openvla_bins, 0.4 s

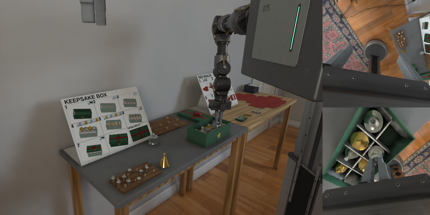R 315 76 1236, -2 95 31, 99 -2 15, 11. L -126 -172 427, -3 95 31, -8 -31 95, 110. Base. Camera 546, 3 -95 -31

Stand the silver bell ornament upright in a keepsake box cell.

128 149 134 128 128 128 0 128 128 128 128 128 128 255 128 128 128
